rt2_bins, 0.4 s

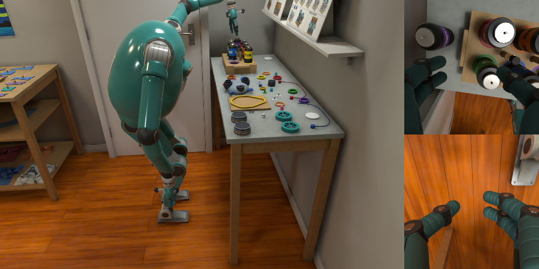R 42 -310 314, -1 -1 -100, -1 100 -1, 30, tips 0 -24 145, 12 23 147, -12 23 147. L 483 562 1027, 15 2 -99, 12 -99 0, 65, tips 0 42 146, 12 -40 147, -12 -41 146. Base. Camera 221 -1458 1435, 0 86 -51, 100 -3 -4

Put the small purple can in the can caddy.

0 128 128 128 128 128 128 196 128 128 128 128 128 128 128 128 128 136 152 124 128 127 185 123 128 128 128 128 128 128 128 128 128 128 128 128
